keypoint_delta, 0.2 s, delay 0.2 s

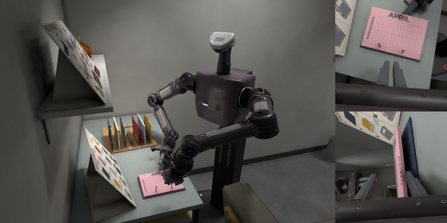R -44 783 1039, -24 13 -96, -4 99 14, 60. L 10 714 840, -23 85 47, 90 0 44, 7. Base. Camera 834, 0 40 92, 100 0 0

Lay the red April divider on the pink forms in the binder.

R496455563525517494508504502 L500500501504499501496499497 B500500500
